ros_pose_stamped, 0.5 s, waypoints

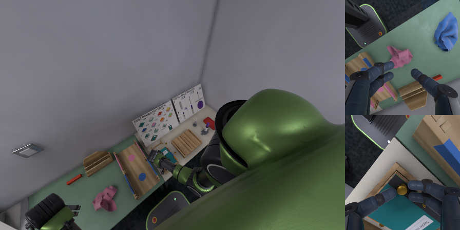R 350 -178 806, 1 1 -100, 68 73 2, 19, tips 0 -19 130, 12 17 131, -12 17 131. L 402 342 1084, 0 0 -100, 57 82 0, 32, tips 0 25 145, 12 -24 147, -12 -24 147. Base. Head -39 50. Camera 93 -47 1814, 50 -40 -77, -62 -78 0
right_pose: {position: {x: 0.3499, y: -0.1777, z: 0.8056}, orientation: {x: 0.366, y: 0.930, z: 0.008, w: 0.001}}
right_gripper: {position: 0.0192}
right_thumb: {thumb_x: 0.0000, thumb_y: -0.0190, thumb_z: 0.1297}
right_index: {index_x: 0.0115, index_y: 0.0174, index_z: 0.1306}
right_middle: {middle_x: -0.0115, middle_y: 0.0172, middle_z: 0.1307}
left_pose: {position: {x: 0.4020, y: 0.3417, z: 1.0844}, orientation: {x: 0.300, y: 0.954, z: 0.001, w: 0.001}}
left_gripper: {position: 0.0315}
left_thumb: {thumb_x: 0.0000, thumb_y: 0.0245, thumb_z: 0.1451}
left_index: {index_x: 0.0115, index_y: -0.0240, index_z: 0.1469}
left_middle: {middle_x: -0.0115, middle_y: -0.0242, middle_z: 0.1468}
base: {forward: 0.0000, left: 0.0000, turn_left: 0.000}
head: {pan: -0.675, tilt: 0.873}

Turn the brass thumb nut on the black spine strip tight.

right_pose: {position: {x: 0.3507, y: -0.1784, z: 0.8066}, orientation: {x: -0.312, y: 0.950, z: 0.002, w: 0.000}}
right_gripper: {position: 0.0187}
right_thumb: {thumb_x: 0.0000, thumb_y: -0.0191, thumb_z: 0.1296}
right_index: {index_x: 0.0115, index_y: 0.0169, index_z: 0.1305}
right_middle: {middle_x: -0.0115, middle_y: 0.0173, middle_z: 0.1306}
left_pose: {position: {x: 0.4018, y: 0.3415, z: 1.0846}, orientation: {x: 0.300, y: 0.954, z: 0.001, w: 0.001}}
left_gripper: {position: 0.0317}
left_thumb: {thumb_x: 0.0000, thumb_y: 0.0246, thumb_z: 0.1450}
left_index: {index_x: 0.0115, index_y: -0.0238, index_z: 0.1469}
left_middle: {middle_x: -0.0115, middle_y: -0.0241, middle_z: 0.1469}
base: {forward: -0.0004, left: 0.0001, turn_left: 0.000}
